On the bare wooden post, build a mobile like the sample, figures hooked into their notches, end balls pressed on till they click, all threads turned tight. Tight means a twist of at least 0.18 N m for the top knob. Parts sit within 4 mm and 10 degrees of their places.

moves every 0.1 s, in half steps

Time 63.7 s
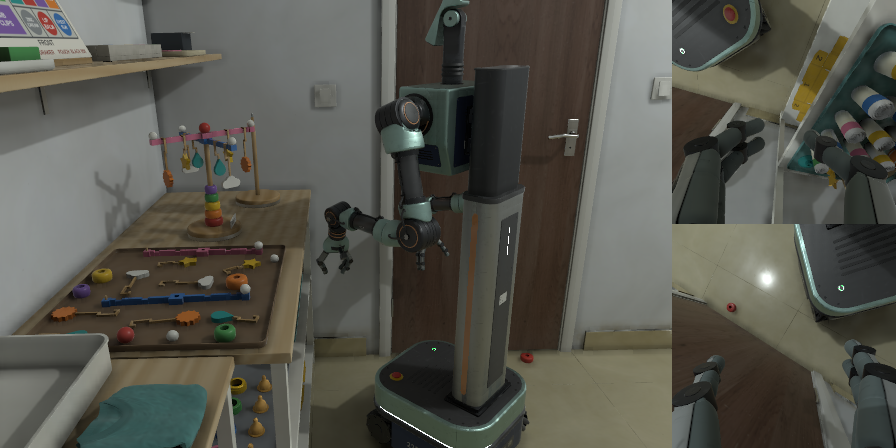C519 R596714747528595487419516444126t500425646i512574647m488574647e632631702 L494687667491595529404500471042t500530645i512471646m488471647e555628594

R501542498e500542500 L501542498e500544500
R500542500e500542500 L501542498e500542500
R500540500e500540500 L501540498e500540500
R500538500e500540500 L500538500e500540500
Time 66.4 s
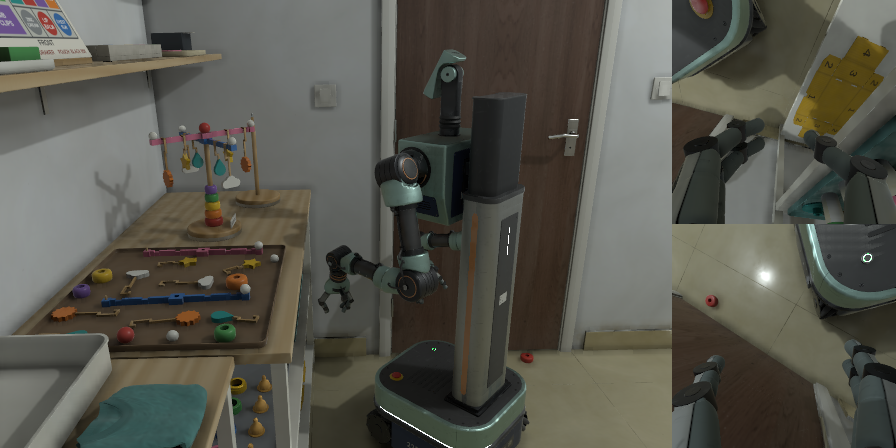C519 R596752747528595487419516444126t500425646i512574647m488574647e632669702 L494725667491595529404500471042t500530645i512471646m488471647e555666594

R500540500e500542500 L500540500e500542500
R500540500e500542500 L500540500e500542500
R501540498e500542500 L500538500e500542500
R501542498e500542500 L500540500e500542500
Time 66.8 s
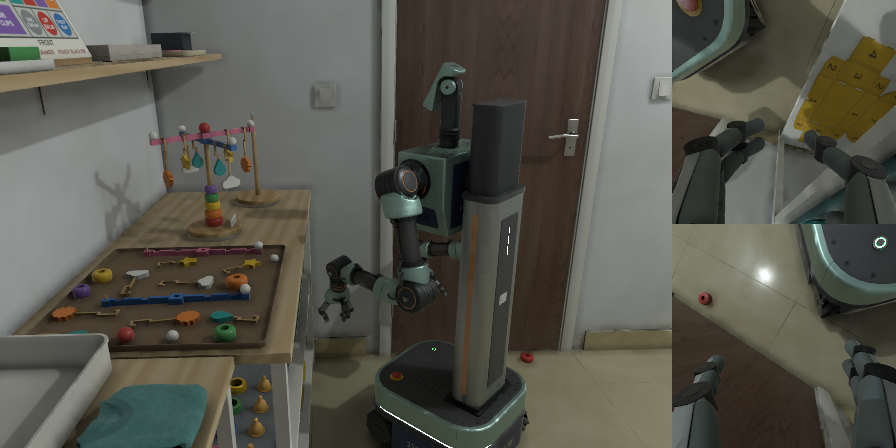C519 R596761747528595487419516444126t500425646i512574647m488574647e632678702 L494734667491595529404500471042t500530645i512471646m488471647e555675594

R500538500e500540500 L500538500e500540500
R500538500e500540500 L503540499e500540500
R500536500e502540501 L503538499e500540500
R501540498e500542500 L501540498e500542500
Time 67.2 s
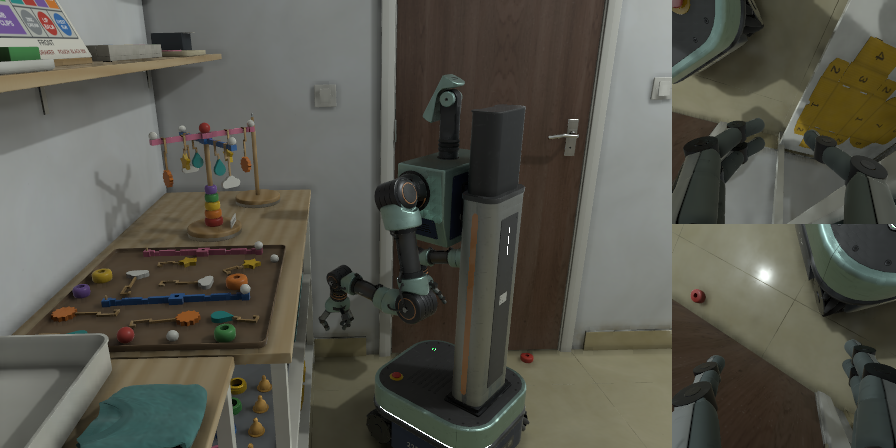C519 R596770747528595487419516444126t500425646i512574647m488574647e632687702 L494743667491595529404500471042t500530645i512471646m488471647e555684594

R503542499e500542500 L500540500e500542500
R500540500e500542500 L500540500e500542500
R500538500e500540500 L500538500e500542500
R500542500e500542500 L500542500e500542500
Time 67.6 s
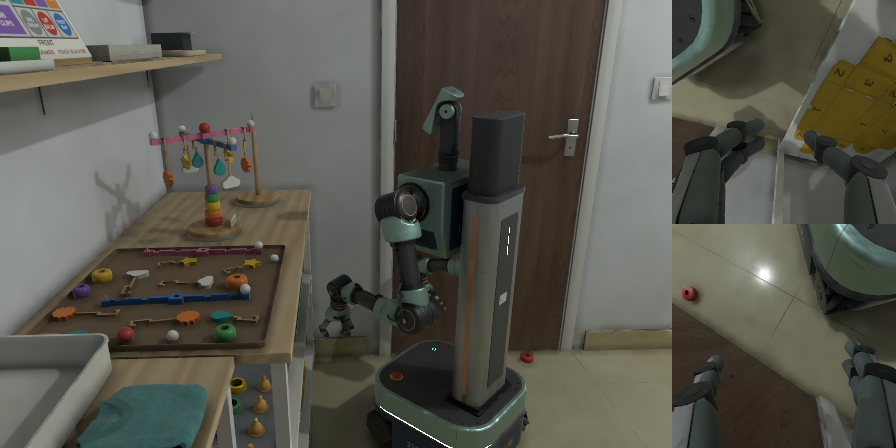C519 R596779747528595487419516444126t500425646i512574647m488574647e632696702 L494751667491595529404500471042t500530645i512471646m488471647e555693594

R500542500e500542500 L500542500e500542500
R500538500e500542500 L501540498e500542500
R500542500e500542500 L501540498e500542500
R501540498e500540500 L500538500e500540500
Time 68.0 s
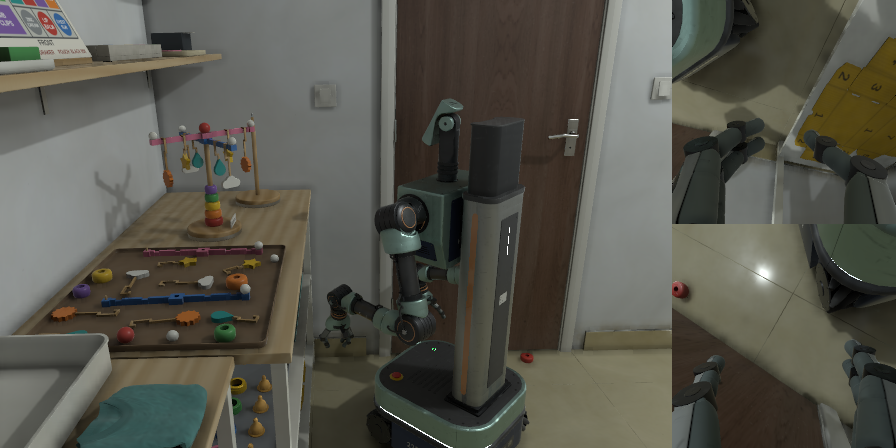C519 R596788747528595487419516444126t500425646i512574647m488574647e632705702 L494761667491595529404500471042t500530645i512471646m488471647e555702594

R500538500e500540500 L500538500e500540500
R500540500e500542500 L500540500e500542500
R500540500e502542501 L503540499e500542500
R500540500e500542500 L503540499e500542500
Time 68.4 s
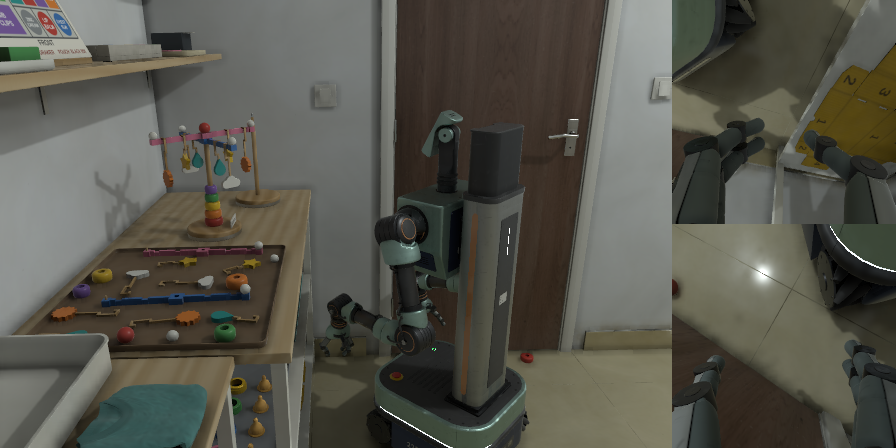C519 R596797747528595487419516444126t500425646i512574647m488574647e632714702 L494769667491595529404500471042t500530645i512471646m488471647e555710594

R503540499e500542500 L500540500e500542500
R503540499e500542500 L500540500e500542500
R500542500e500542500 L500542500e500542500
R500538500e500542500 L500538500e500542500
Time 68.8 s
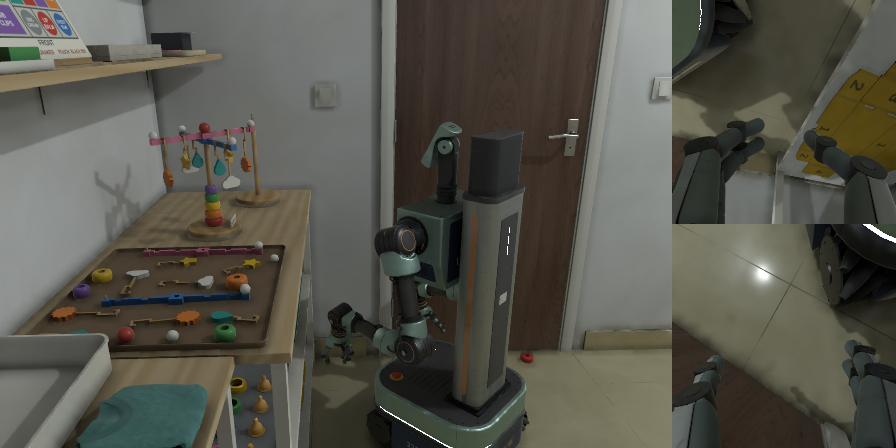C519 R596806747528595487419516444126t500425646i512574647m488574647e632723702 L494778667491595529404500471042t500530645i512471646m488471647e555719594

R500542500e500542500 L500542500e500542500
R500540500e500542500 L500540500e500542500
R500538500e500542500 L501540498e500542500
R500540500e500542500 L501540498e500542500
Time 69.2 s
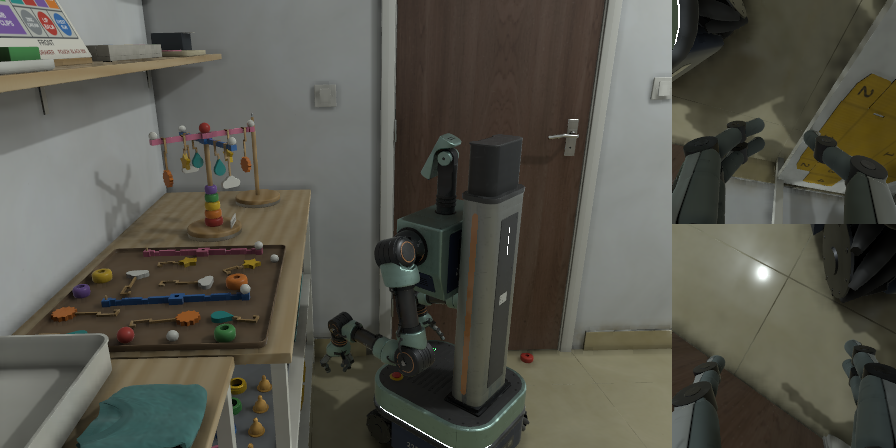C519 R596815747528595487419516444126t500425646i512574647m488574647e632732702 L494787667491595529404500471042t500530645i512471646m488471647e555728594

R500540500e500542500 L500540500e500542500
R500536500e501542498 L500536500e500542500
R500530500e503542497 L500530500e500542500
R500522500e503532499 L500522500e501534498
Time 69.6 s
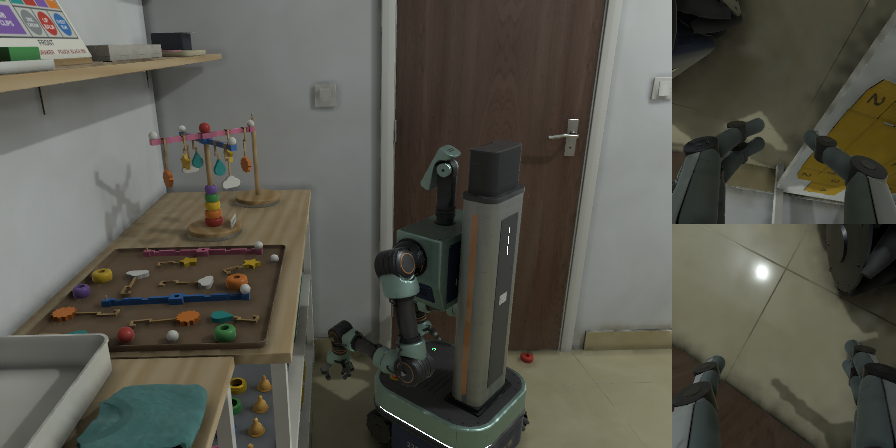C519 R596823747528595487419516444126t500425646i512574647m488574647e633741702 L494795667491595529404500471042t500530645i512471646m488471647e555737594

R500516500e501522498 L500516500e500522500
R500508500e500508500 L500506500e500508500
hold
hold
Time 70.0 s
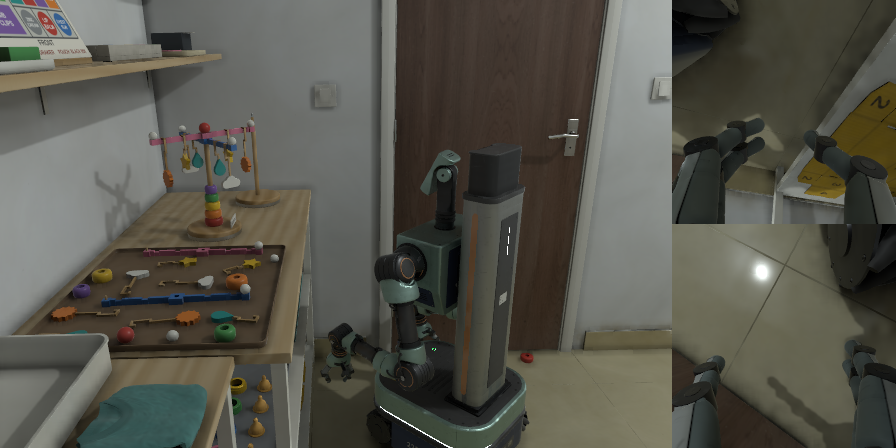C519 R596825747528595487419516444126t500425646i512574647m488574647e633744702 L494797667491595529404500471042t500530645i512471646m488471647e555740594

R516500502503504499500t500503500i500497500m500497500
R537502502508510496500t500512500i500489500m500489500
R570504505515518493500i500488500m500488500
R599504507520524490500t500510499i500489499m500489499
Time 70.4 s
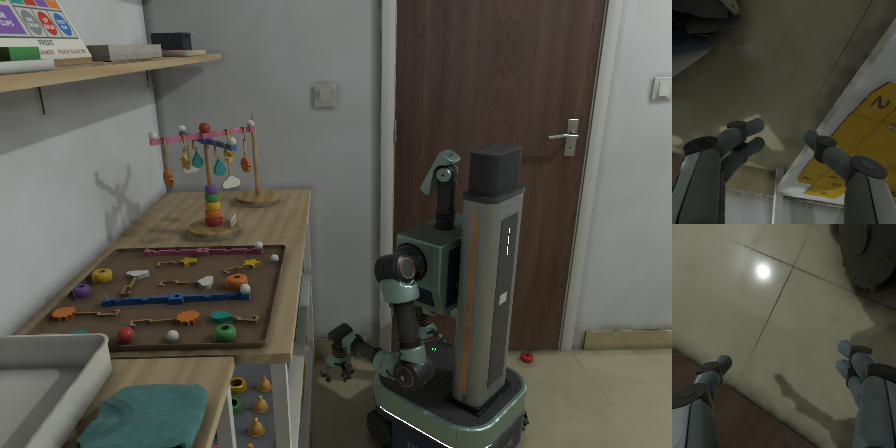C519 R604825748530595490415522451111t500435646i512564647m488564647e639743701 L494797667491595529404500471042t500530645i512471646m488471647e555740594

R618502507525530490500t500507499i500490499m500490499
R627500506529534489500t500506500i500489500m500489500
R627500506533538490500t500506500i500488500m500488500 L501500498
R626500508534540493500t500506500i500494500m500494500
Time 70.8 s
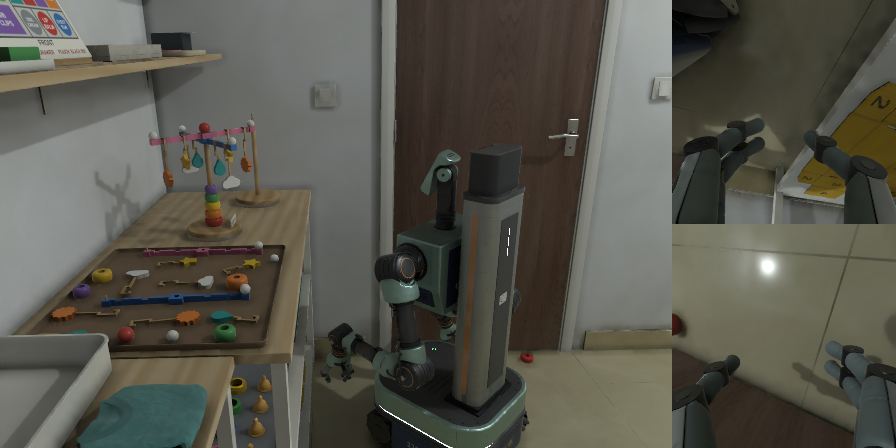C519 R630826750536593502409535479090t500443646i512551647m488551647e660736700 L494797667491595529404500471042t500530645i512471646m488471647e555740594

R628500509536542494500t500508500i500495500m500495500
R626504510537546496500t500508500i500496500m500496500
R625508512539548499500t500501500i500499500m500499500
R623510511539548503500t500506500i500491500m500491500
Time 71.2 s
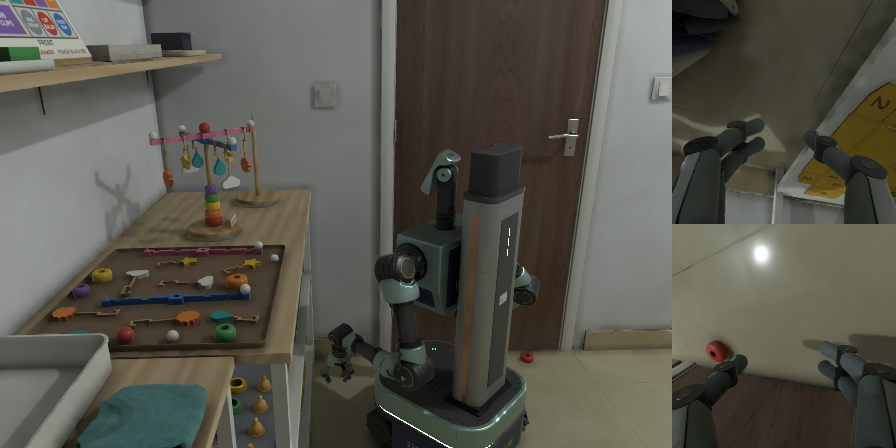C519 R657827753541590514410538520078t500451646i512546646m488546646e677724702 L494797667491595529404500471042t500530645i512471646m488471647e555740593

R625510512539550505500t500501500i500498500m500498500
R623512511538552507500t500504500
R623512511535552510500t500510500i500494500m500494500
R626508510532550511500t500502500i500501500m500501500
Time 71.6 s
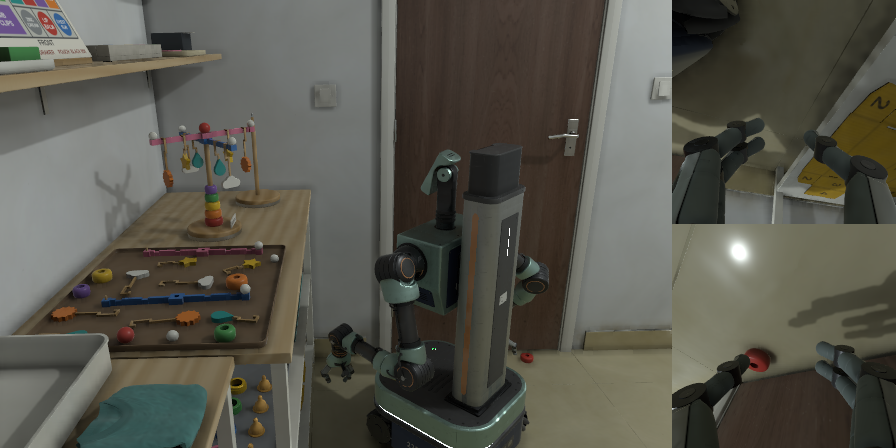C519 R684829756543587522423522560069t500456646i512542647m488542647e686714705 L494797667491595529404500471042t500530645i512471646m488471647e555740593

R619502510530548512500i500502500m500502500
R614500508528544512500
R585496506520534509500
R552496503513522507500
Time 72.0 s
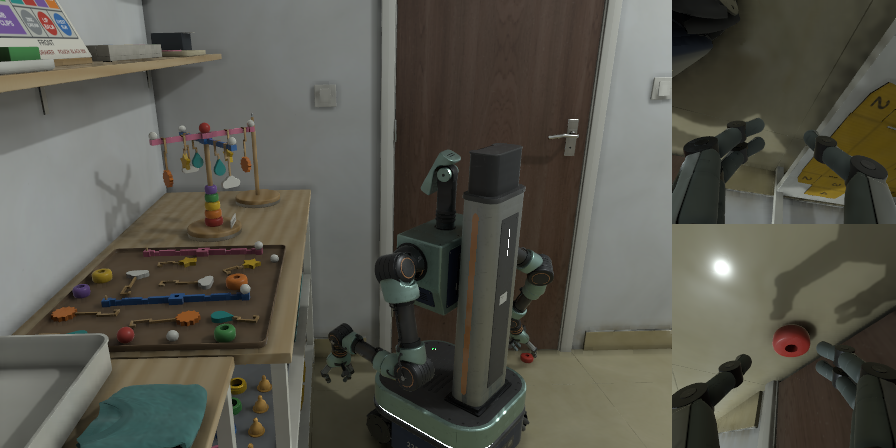C519 R707830758543587525445503583071t500455646i512543647m488543647e690708709 L494797667491595529404500471042t500530645i512471646m488471647e555740593

R525496502
hold
hold
hold
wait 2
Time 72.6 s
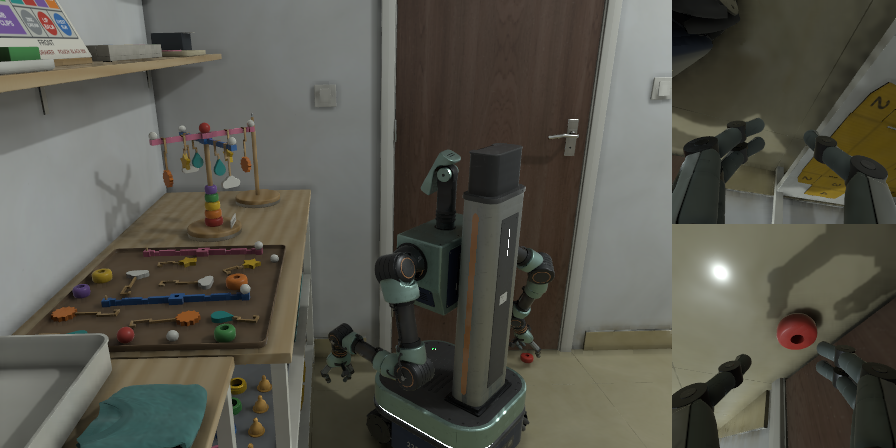C519 R710830758543587526448500586071t500455646i512544647m488544647e691707709 L494797667491595529404500471042t500530645i512471646m488471647e555740594

R497500501
hold
hold
L500500500
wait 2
R500502506
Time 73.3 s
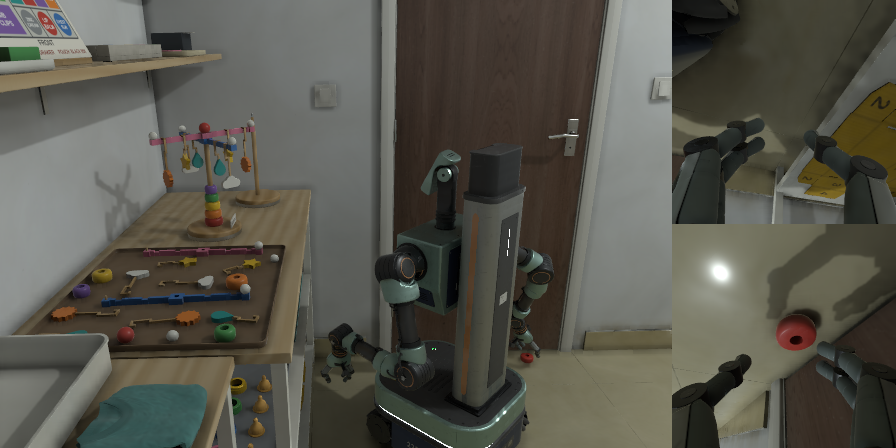C519 R710830758543587526448500586071t500455646i512544647m488544647e690708709 L494797667491595529404500471042t500530645i512471646m488471647e555740594

R498508512500502500500
R498516518
R500522523
R502526520
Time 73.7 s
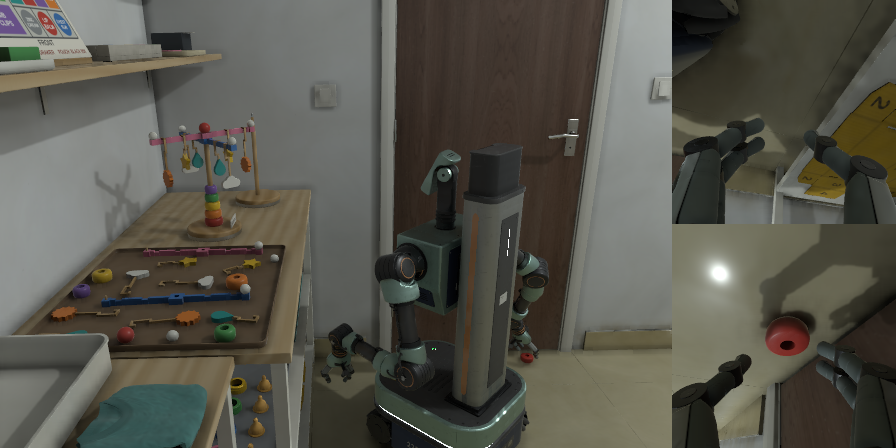C519 R710834763543587525449500586071t500455646i512544647m488544647e687712710 L494797667491595529404500471042t500530645i512471646m488471647e555740594

R500530513
R499528504502500501500
R499526502
R500520500
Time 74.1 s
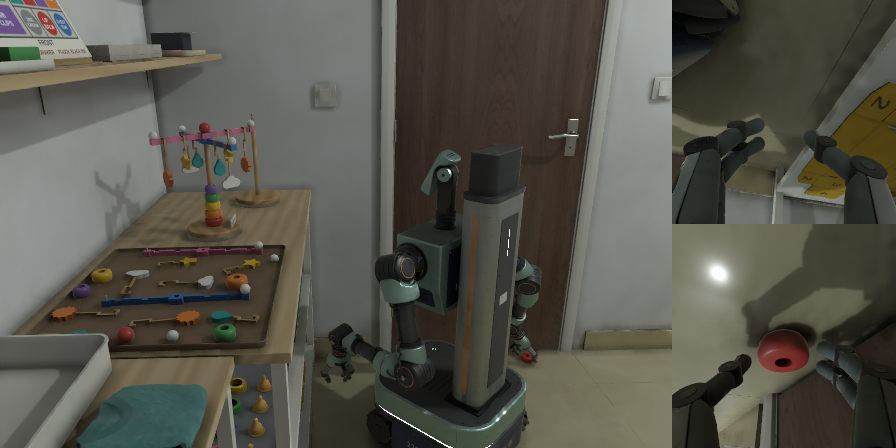C519 R710840764543587526449500586071t500455646i512544647m488544647e681719711 L494797667491595529404500471042t500530645i512471646m488471647e555740594

R498512499
hold
hold
hold
Rt500508500i500491500m500492500
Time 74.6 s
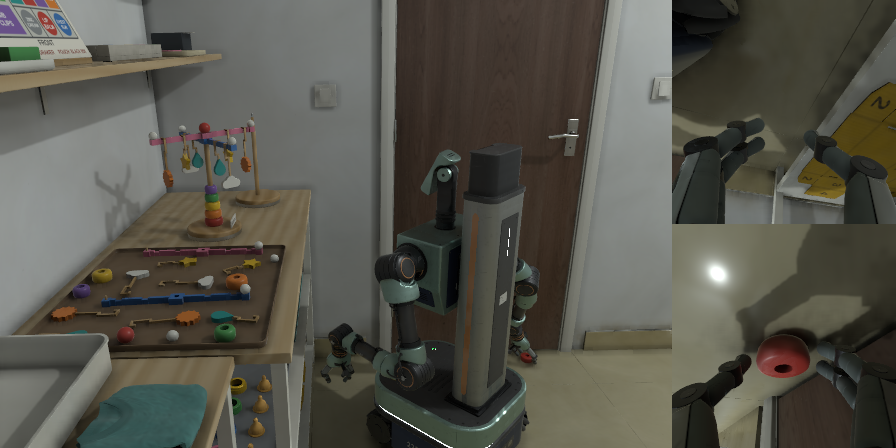C519 R709841763543587526449499586071t500455646i512544646m488543647e679721711 L494798667491595529404500471042t500530645i512471646m488471647e555740594

Rt500512500i500488500m500488500
Rt500512500i500488500m500488500
Rt500501500i500499500m500499500
Rt500503499i500498500m500498500
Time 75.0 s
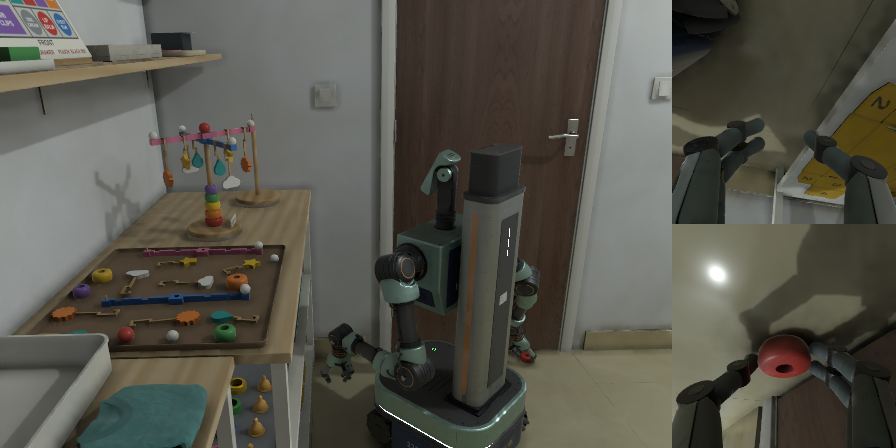C519 R709841764542587526449499586054t500464646i512536646m488536647e679721711 L494798667491595529404500471042t500530645i512471646m488471647e555740594

Rt500507498i500496499m500494499
Rt500510498i500493499m500492499
hold
R500496500t500509498i500492499m500490498
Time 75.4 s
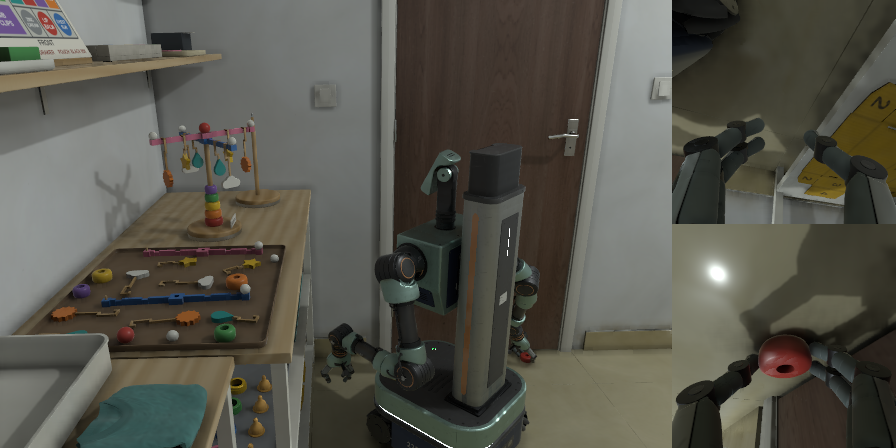C519 R709841763543587526449499586051t500466645i512535646m488535647e679721711 L494798667491595529404500471042t500530645i512471646m488471647e555740594

R502492501i500492499
R502482501
R501468503t500510499m500491499
R502454501499500497500
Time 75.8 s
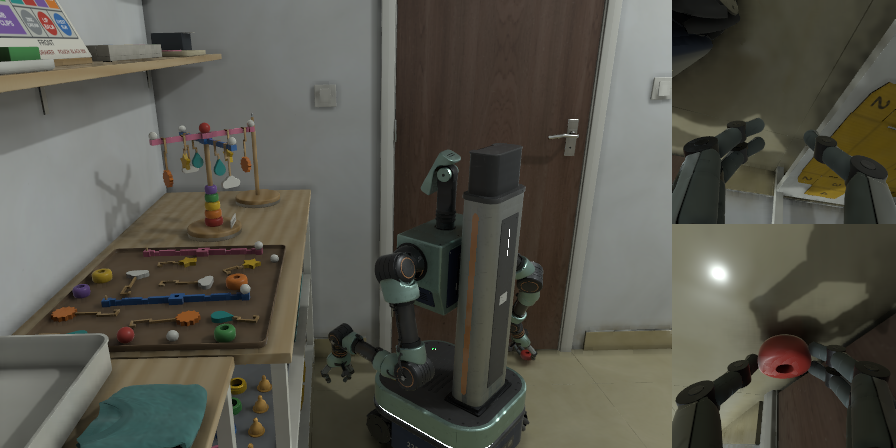C519 R710837764543587526449500586051t500466645i512534646m488534646e683717711 L494797667491595529404500471042t500530645i512471646m488471647e555740594

R501442503
R500446500
R499462497
R499480497
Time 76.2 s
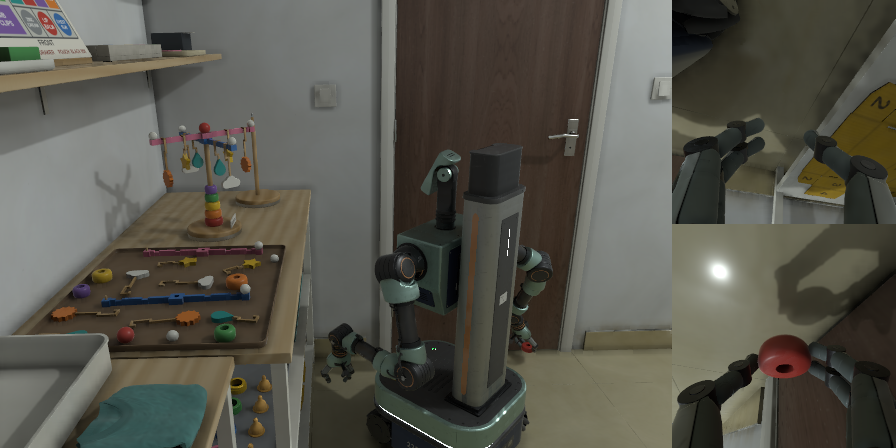C519 R710828763544586525449501586050t500466646i512534646m488534647e690707713 L494798667491595529404500471042t500530645i512471646m488471647e555740594

R498490499
hold
hold
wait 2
R491502490499498496500 L502504494499504497500
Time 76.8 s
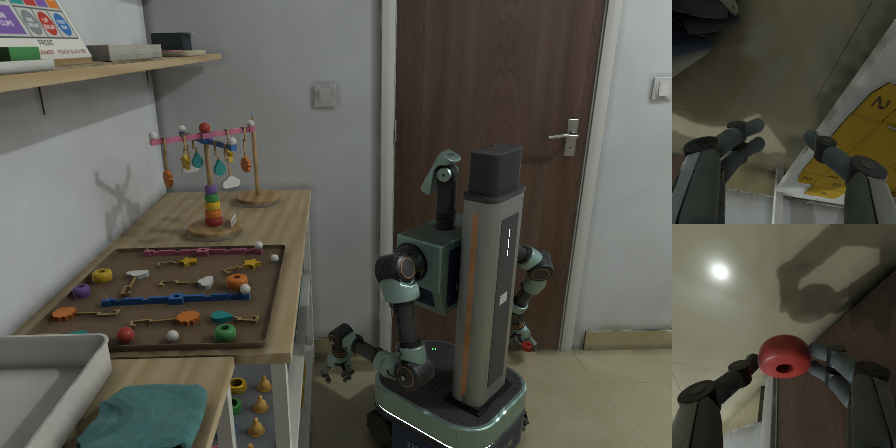C519 R709827763544586525449501586050t500466646i512534646m488534647e691706713 L494797667491595529404500471042t500530645i512471646m488471647e555740594

R478506478497500490500 L507510487498508495500
R460510463495508490500 L512514479494506494500
R448512456494516492500 L514516473491502497500
R450510461493516495500 L510510478492496499500
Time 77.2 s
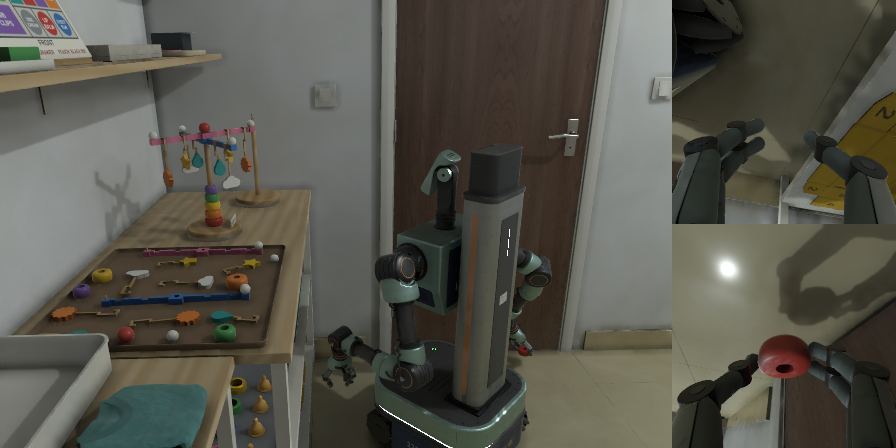C519 R702829756550584520454506588050t500466646i512534646m488534647e688711708 L496800663495597526403502474042t500530645i512471646m488471647e554740591

R464506475494512500500 L505504485493494502500
R481502487 L503500492
L501500496497498501500
R500498500500502500500
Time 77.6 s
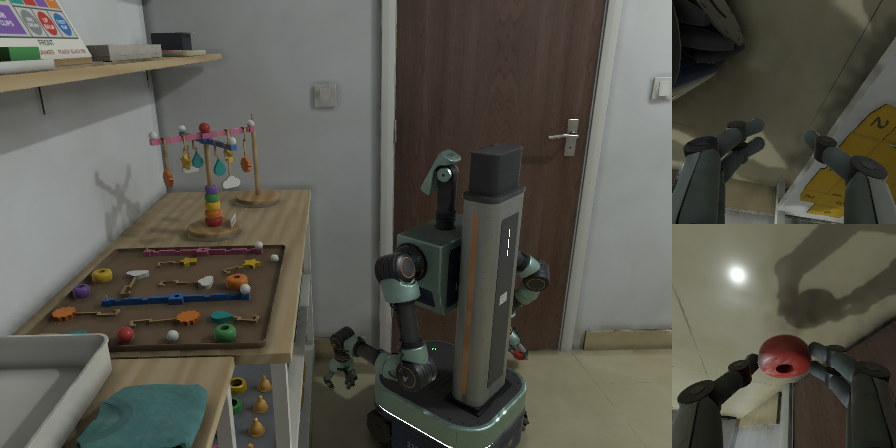C519 R697830753551585515458509590050t500466646i512534646m488534647e687713706 L497801661494597522404500471042t500530645i512471646m488471647e556739592

R500498500
hold
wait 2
L499500502
R502498501 L499502502
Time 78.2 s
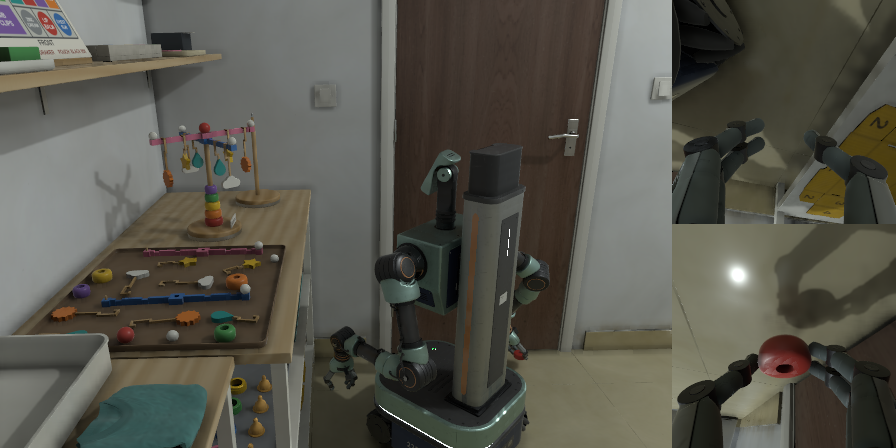C519 R697830753551585515459509591050t500466646i512534646m488534647e686713707 L497801661493597522404500471042t500530645i512471646m488471647e557739592

hold
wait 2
R500496500 L500498500
R500490500e502490501 L500490500e498492499
R500480500e500480500 L500480500e498480499
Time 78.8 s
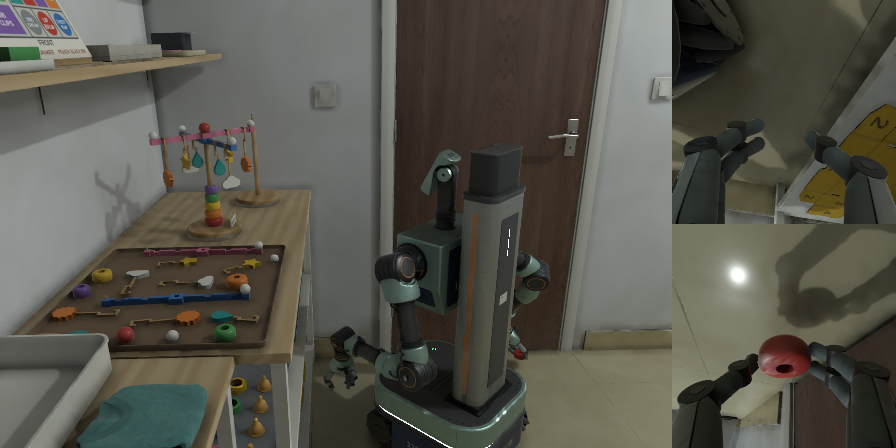C519 R698830753551585515459509591050t500466646i512534646m488534647e687713707 L497800661493597522404500471042t500530645i512471646m488471647e557739592

R500468500e500470500 L498472499e498470499
R500460500e500462500 L498464499e498462499
R500454500e502454501 L500454500e499458497
R498446499e508448503 L500446500e499456497
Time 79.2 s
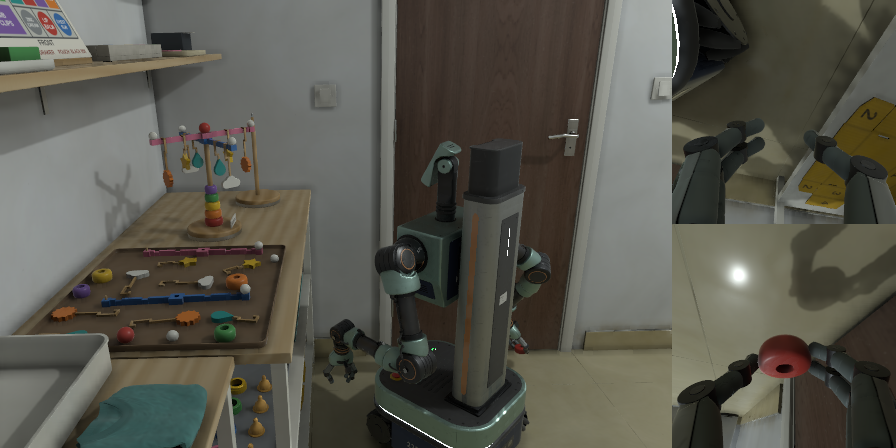C519 R698821753551585515459509591050t500466646i512534646m488534647e687705707 L497792661493597522404500471042t500530645i512471646m488471647e556731592

R499448497e508450503 L500450500e499458497
R500452500e504454501 L500454500e498458499
R500458500e500460500 L500460500e500460500
R499460502e498460499 L500462500e500458500
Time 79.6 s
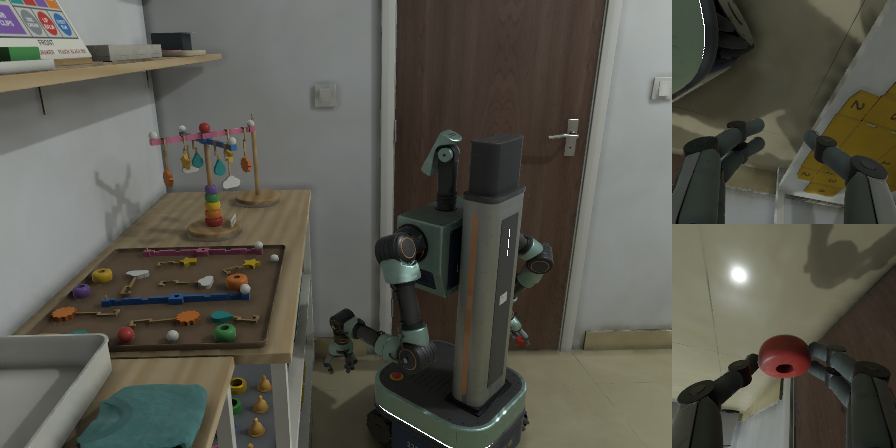C519 R697811753551585515459509591050t500466646i512534646m488534647e688694707 L497782661493597522404500471042t500530645i512471646m488471647e556723592

R500458500e498460499 L500460500e498458499
R500456500e500458500 L500458500e499458497
R500456500e500458500 L500456500e499458497
R500460500e498460499 L500460500e498458499
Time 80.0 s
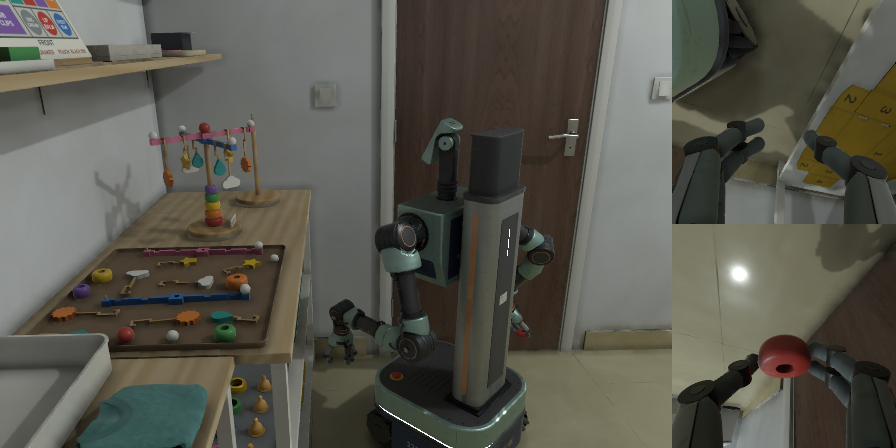C519 R698802753551585515459509591050t500466646i512534646m488534647e688685707 L497773661493597522404500471042t500530645i512471646m488471647e556713592

R500458500e500460500 L500460500e498460499
R500456500e500458500 L500460500e498458499
R500458500e500458500 L500460500e499458497
R498456499e500458500 L500458500e499458497
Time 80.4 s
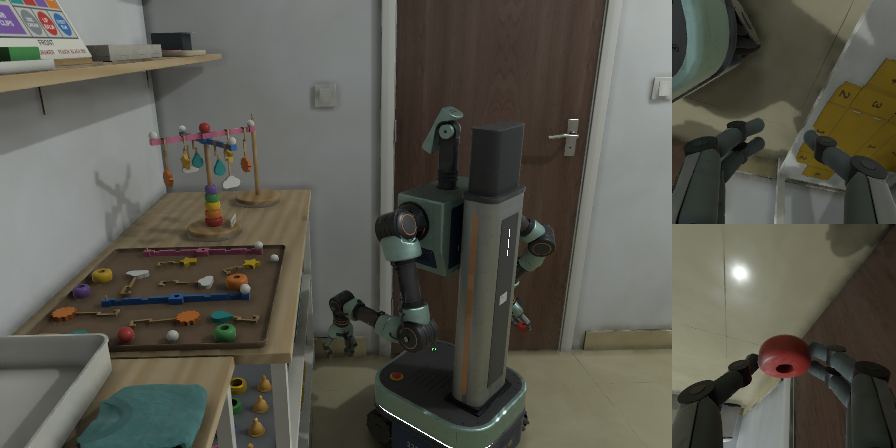C519 R698794753551585515459509591050t500466646i512534646m488534647e688677707 L497765661494597522404500471042t500530645i512471646m488471647e556705592

R500456500e502456501 L500456500e499458497
R500458500e500458500 L500458500e499458497
R500460500e498462499 L498462499e498458499
R498456499e500458500 L498460499e498458499
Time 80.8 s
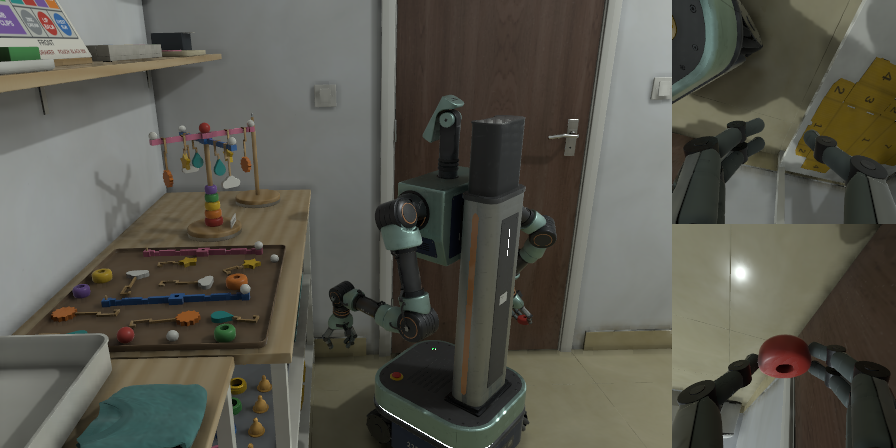C519 R698785753551585515459509591050t500466646i512534646m488534647e688668707 L497756661494597522404500471042t500530645i512471646m488471647e556696592

R500456500e500458500 L500458500e499458497
R500458500e500458500 L500458500e501458498
R500456500e500458500 L500456500e501456498
R500458500e498458499 L500460500e501458498
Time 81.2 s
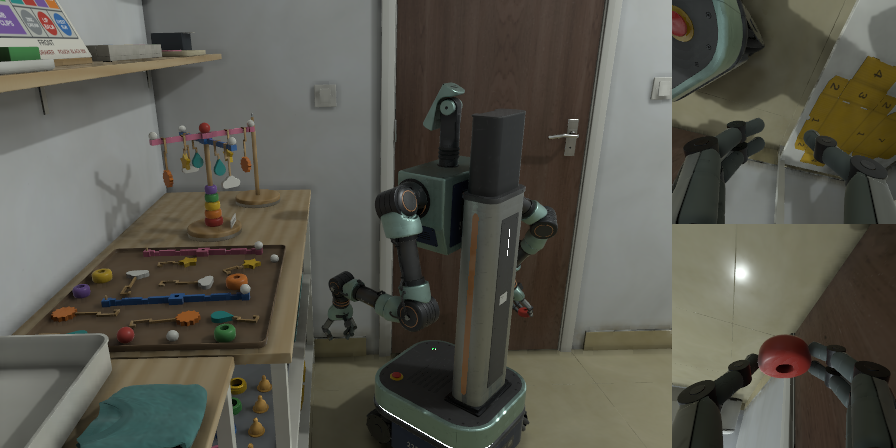C519 R698776753551585515459509591050t500466646i512534646m488534647e688659707 L497747661493597522404500471042t500530645i512471646m488471647e556687592

R500464500e497464497 L500466500e500458500
R498472499e493472495 L500472500e500462500
R499482497e495484496 L500482500e498476499
hold
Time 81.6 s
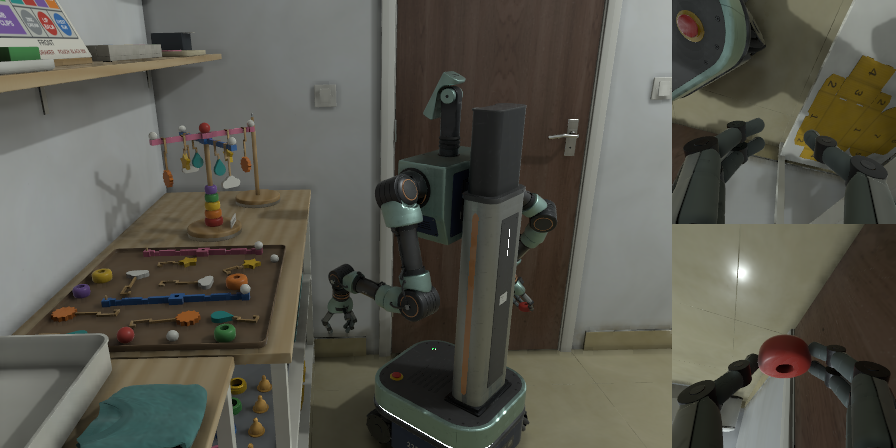C519 R697770753551585515459509591050t500466646i512534646m488534647e686653707 L497741661493597522404500471042t500530645i512471646m488471647e556679592

hold
hold
hold
hold
R500494500 L499496497
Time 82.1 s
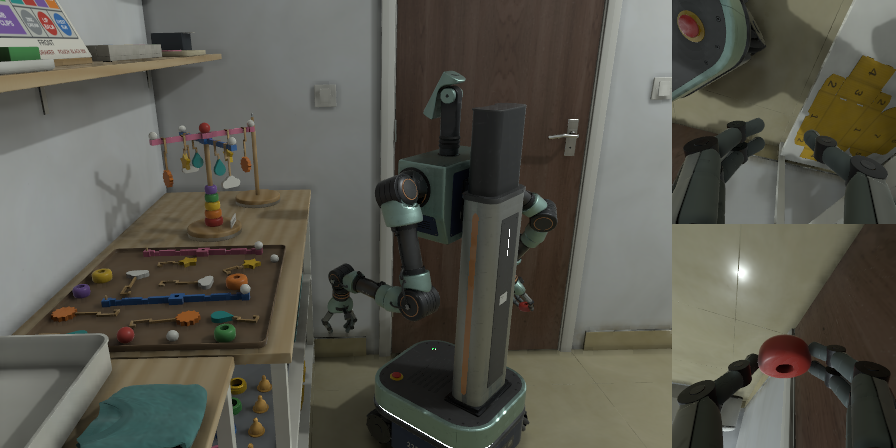C519 R697770753551585515459509591050t500466646i512534646m488534647e687653707 L497741661494597522404500471042t500530645i512471646m488471647e556679592

R500488500e502488501 L498490499e499490497
R500478500e500480500 L500480500e498478499
R500468500e498470499 L500470500e500468500
R498460499e500462500 L500462500e500462500
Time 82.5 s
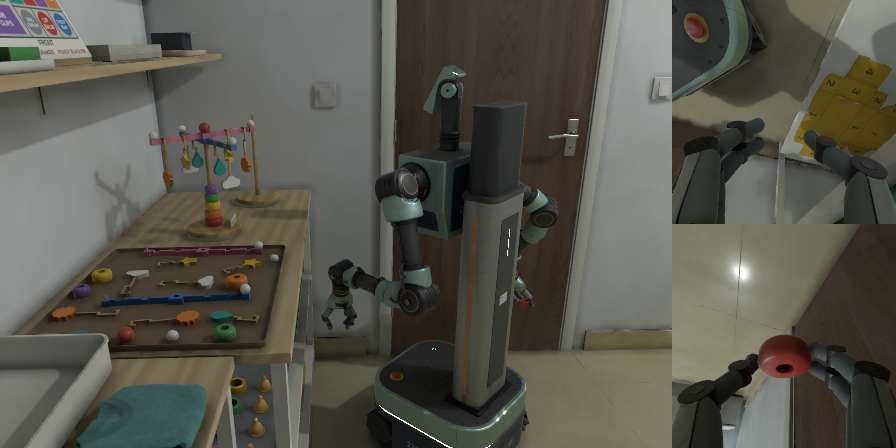C519 R698765753551585515459509591050t500466646i512534646m488534647e687649707 L497736661493597522404500471042t500530645i512471646m488471647e556675592

R498452499e504452501 L500452500e499458497
R500444500e509446503 L500446500e499458497
R500448500e506450502 L498450499e499458497
R500456500e500456500 L498456499e499458497
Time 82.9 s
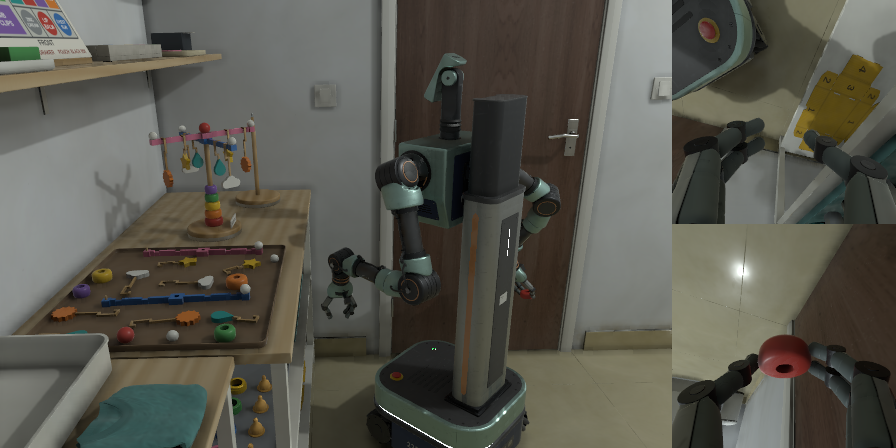C519 R698754753551585515459509591050t500466646i512534646m488534647e688638707 L497725661493597522404500471042t500530645i512471646m488471647e556666592

R500458500e498460499 L500460500e498458499
R500458500e500458500 L500460500e501458498
R500456500e502456501 L500456500e499458497
R498458499e500458500 L500458500e499460497
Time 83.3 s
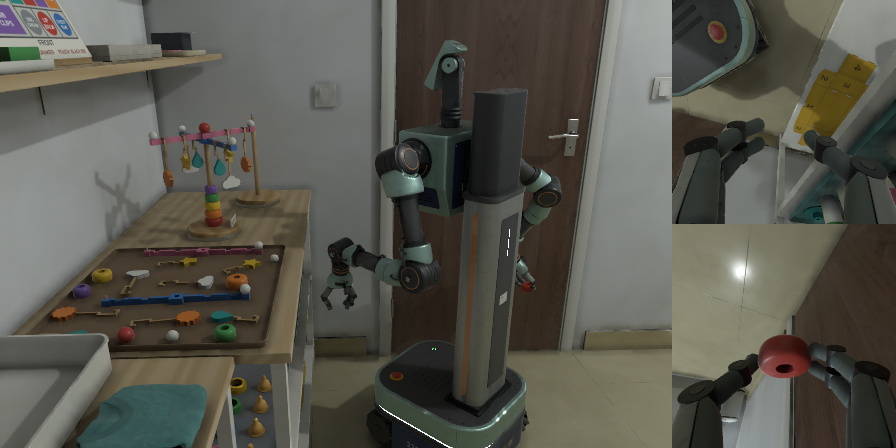C519 R698745753551585515459509591050t500466646i512534646m488534647e688630707 L497716662493597522404500471042t500530645i512471646m488471647e556658592

R498458499e500460500 L501460498e499458497
R500458500e500458500 L499460497e499458497
R500458500e500458500 L498460499e498458499
R500456500e500456500 L500458500e500458500
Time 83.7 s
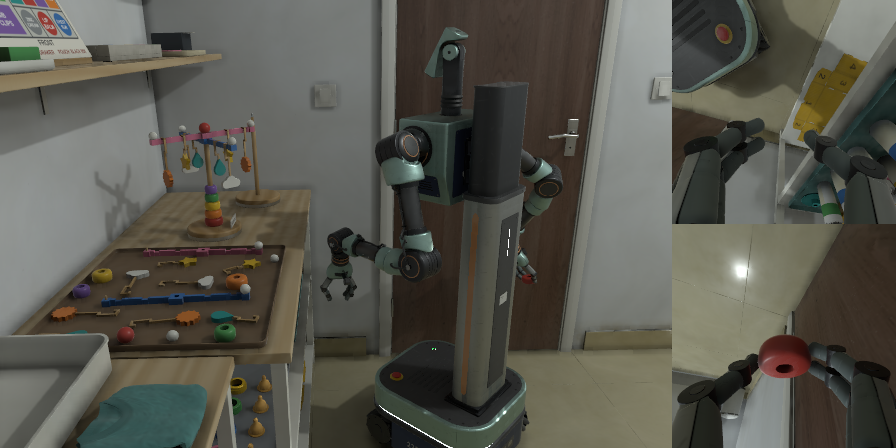C519 R698737753551585515459509591050t500466646i512534646m488534647e688621707 L497707661493597522404500471042t500530645i512471646m488471647e556649592

R498454499e502456501 L500456500e500458500
R501456498e500458500 L500458500e498458499
R501458498e500460500 L498460499e498458499
R498458499e500458500 L500458500e498458499
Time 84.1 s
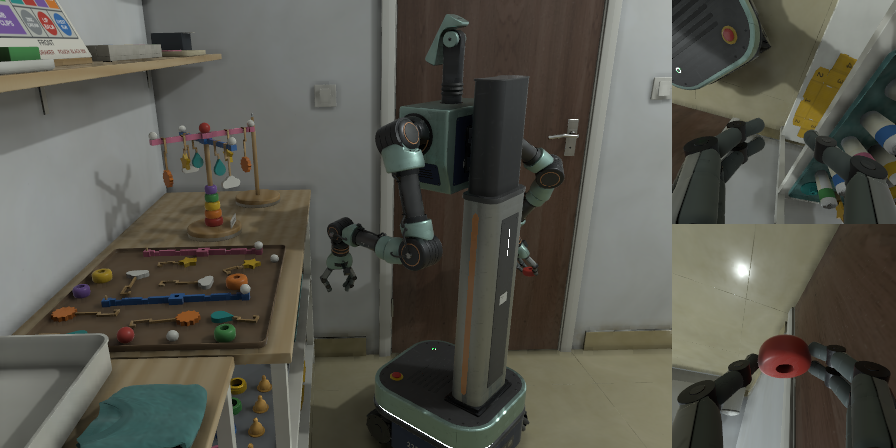C519 R698728753551585515459509591050t500466646i512534646m488534647e688612707 L497698661493597522404500471042t500530645i512471646m488471647e556640592

R498456499e500458500 L500458500e498458499
R500456500e500458500 L500458500e499458497
R500458500e500458500 L498458499e499458497
R500458500e500458500 L498458499e499458497
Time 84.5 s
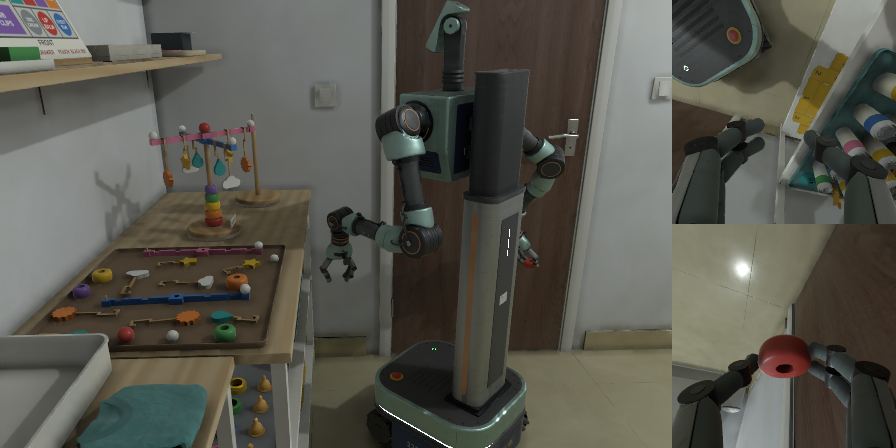C519 R698719753551585515459509591050t500466646i512534646m488534647e688603707 L497689661493597522404500471042t500530645i512471646m488471647e556631592

R498456499e500458500 L501458498e499458497
R498458499e500458500 L501460498e501458498
R500464500e496466499 L500466500e500460500
R501474498e491474495 L498476499e499464502
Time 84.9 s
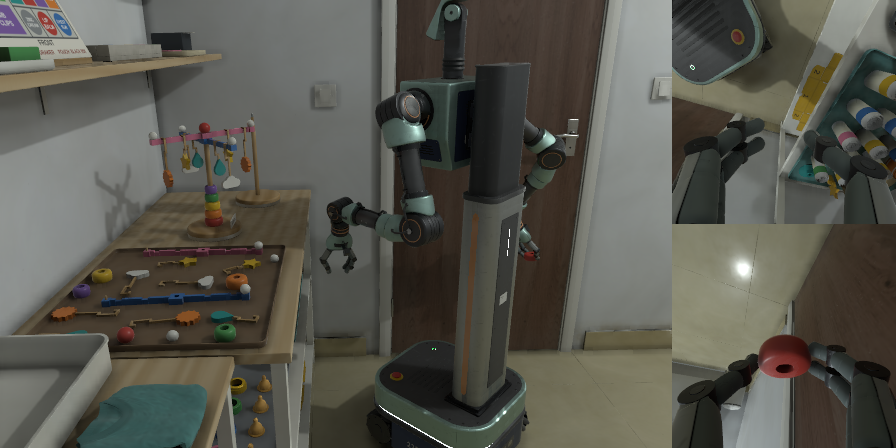C519 R698711753551585515459509591050t500466646i512534646m488534647e687595707 L497682661494597522404500471042t500530645i512471646m488471647e556622592

R501482498e495484496 L498484499e498476499
hold
R498496499
hold
